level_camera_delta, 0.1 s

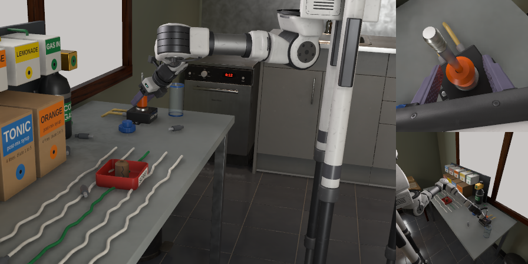R -187 474 1851, -57 71 41, 58 0 81, 62. Base. Camera 547, 1 30 95, 100 -4 0

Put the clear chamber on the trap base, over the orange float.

R513487491500500500500 B500500500
